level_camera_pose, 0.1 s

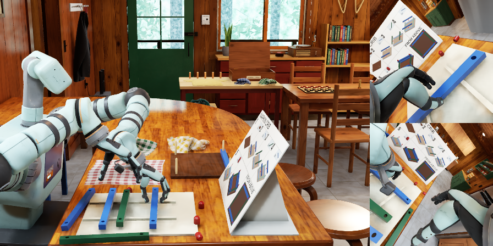R -173 446 1175, -1 100 -2, 100 1 -4, 81, tips 13 -10 103, 18 89 104, 3 90 105. L -94 577 1337, 0 100 1, -100 1 -3, 32, tips 13 -17 104, 18 -62 106, 3 -62 105. Base. Camera 1626, 0 24 97, 100 0 0
R457612544499600498600501496081t500500500i500500500m500500500 L477644584500600501400501497032t500500500i500500500m500500500 B500500500

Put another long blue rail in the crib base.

L476647584500600500400500497032t499501500m501499500
